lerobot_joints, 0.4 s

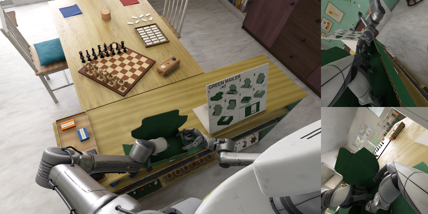R joints 0 38 -57 90 30 26 87, 448 -112 814, 11 99 -3, 99 -11 -9, 44, tips 11 6 135, 18 85 136, 7 48 77, -11 43 68. L joints 56 36 -114 96 -14 -19 57, 466 10 767, 28 -1 -96, -3 100 -2, 52, tips 11 -4 134, 16 -98 136, 7 -47 80, -11 -43 71. Torso joints 845. Base. Camera 90 241 1779, 50 -29 -82, -43 -90 6
{"right_j1.pos": 0.1, "right_j2.pos": 38.2, "right_j3.pos": -56.5, "right_j4.pos": 90.0, "right_j5.pos": 30.2, "right_j6.pos": 26.4, "right_j7.pos": 87.3, "right_grip.pos": 43, "right_thumb_x.pos": 11.2, "right_thumb_y.pos": 6.1, "right_thumb_z.pos": 135.2, "right_index_x.pos": 18.5, "right_index_y.pos": 85.4, "right_index_z.pos": 136.0, "right_middle_x.pos": 6.5, "right_middle_y.pos": 47.5, "right_middle_z.pos": 76.7, "right_ring_x.pos": -10.7, "right_ring_y.pos": 43.3, "right_ring_z.pos": 68.5, "left_j1.pos": 56.3, "left_j2.pos": 35.9, "left_j3.pos": -113.6, "left_j4.pos": 96.3, "left_j5.pos": -14.0, "left_j6.pos": -19.3, "left_j7.pos": 56.9, "left_grip.pos": 50, "left_thumb_x.pos": 11.0, "left_thumb_y.pos": -4.1, "left_thumb_z.pos": 133.9, "left_index_x.pos": 15.7, "left_index_y.pos": -97.6, "left_index_z.pos": 136.0, "left_middle_x.pos": 6.7, "left_middle_y.pos": -46.9, "left_middle_z.pos": 79.8, "left_ring_x.pos": -10.7, "left_ring_y.pos": -43.3, "left_ring_z.pos": 71.3, "t1.pos": 845.0, "forward.pos": 0.0, "left.pos": 0.0, "turn_left.pos": 0.0}

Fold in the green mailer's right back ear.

{"right_j1.pos": 1.4, "right_j2.pos": 37.6, "right_j3.pos": -57.5, "right_j4.pos": 87.2, "right_j5.pos": 29.6, "right_j6.pos": 29.1, "right_j7.pos": 86.6, "right_grip.pos": 35, "right_thumb_x.pos": 12.1, "right_thumb_y.pos": 15.4, "right_thumb_z.pos": 133.6, "right_index_x.pos": 16.3, "right_index_y.pos": 86.5, "right_index_z.pos": 135.3, "right_middle_x.pos": 6.5, "right_middle_y.pos": 47.6, "right_middle_z.pos": 71.7, "right_ring_x.pos": -10.7, "right_ring_y.pos": 44.4, "right_ring_z.pos": 63.5, "left_j1.pos": 55.9, "left_j2.pos": 36.0, "left_j3.pos": -113.3, "left_j4.pos": 95.7, "left_j5.pos": -13.9, "left_j6.pos": -18.6, "left_j7.pos": 56.8, "left_grip.pos": 53, "left_thumb_x.pos": 10.9, "left_thumb_y.pos": -5.6, "left_thumb_z.pos": 133.9, "left_index_x.pos": 17.3, "left_index_y.pos": -100.5, "left_index_z.pos": 135.8, "left_middle_x.pos": 6.8, "left_middle_y.pos": -46.9, "left_middle_z.pos": 79.8, "left_ring_x.pos": -10.7, "left_ring_y.pos": -43.3, "left_ring_z.pos": 70.6, "t1.pos": 843.8, "forward.pos": 0.0, "left.pos": 0.0, "turn_left.pos": 0.0}
